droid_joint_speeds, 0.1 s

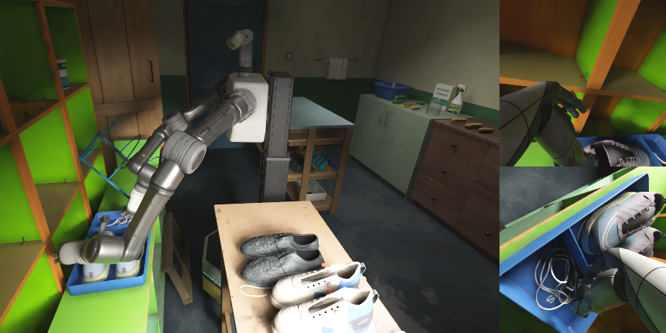R joints 68 -9 -84 46 -142 51 152, 591 223 78, 66 -37 -65, -3 86 -51, 0, tips 16 35 137, 22 47 123, 7 47 80, -11 43 72. L joints 51 76 -116 61 52 50 102, 605 593 197, 19 -76 -62, -97 -24 0, 71, tips 12 -8 134, 25 -94 136, 6 -95 135, -12 -95 131. Torso joints 685. Base. Camera 128 1365 869, -8 -90 -43, -100 6 5

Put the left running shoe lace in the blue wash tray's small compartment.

[-0.02, 0.03, -0.01, 0.02, -0.01, -0.01, 0.01, 0.39, -0.001, -0.046, 0.008, -0.025, 0.131, -0.054, 0.000, 0.000, 0.000, 0.000, 0.000, 0.000, 0.00, 0.00, 0.00, 0.00, 0.00, 0.00, 0.00, 0.32, 0.000, 0.000, 0.000, 0.000, 0.000, 0.000, 0.000, 0.000, 0.000, 0.000, 0.000, 0.000, 0.000, 0.000, 0.000, 0.00]
